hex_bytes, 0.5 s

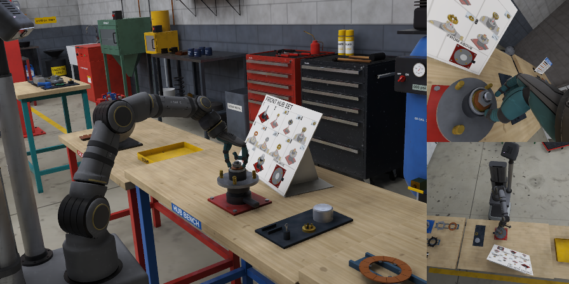R 39 500 1453, -1 100 1, 97 1 -22, 21, tips 13 16 104, 12 62 105, 5 37 62. Base. Camera 639, -2 28 96, 100 7 0

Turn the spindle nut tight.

9BB79B8087FA7FC781C0681481880080580D7FF800800800800800800
